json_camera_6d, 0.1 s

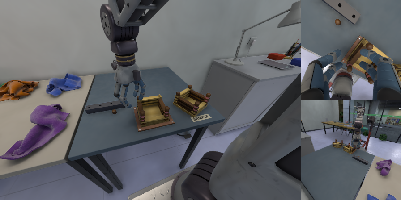R -77 -5 421, 1 78 63, 63 -49 60, 46, tips 18 -31 147, 18 31 147, -18 31 147, -18 -31 147. Base. Head -20 39. Camera 375, 0 -78 -63
{"arm": {"position": [-0.077, -0.005, 0.421], "rotation": [-0.774, -0.393, 0.497, 0.633, -0.490, 0.599], "gripper": 0.046, "thumb": [0.018, -0.031, 0.147], "index": [0.018, 0.031, 0.147], "middle": [-0.018, 0.031, 0.147], "ring": [-0.018, -0.031, 0.147]}, "base": [0.000, 0.000, 0.000], "head": [-0.350, 0.679]}

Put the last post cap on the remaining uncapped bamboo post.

{"arm": {"position": [-0.121, -0.005, 0.427], "rotation": [-0.659, -0.472, 0.586, 0.753, -0.413, 0.513], "gripper": 0.046, "thumb": [0.018, -0.031, 0.147], "index": [0.018, 0.031, 0.147], "middle": [-0.018, 0.031, 0.147], "ring": [-0.018, -0.031, 0.147]}, "base": [0.000, 0.000, 0.000], "head": [-0.349, 0.679]}
